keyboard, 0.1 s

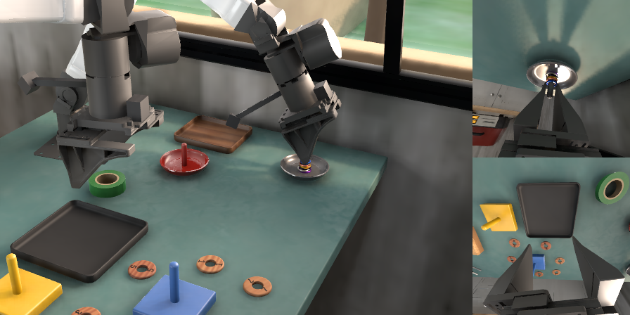R -200 435 766, 2 100 -6, 26 5 97, 75. L 135 528 991, 48 87 -14, 29 0 96, 18. Camera 563, 1 48 88, 100 -2 0

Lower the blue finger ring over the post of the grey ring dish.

L> x3
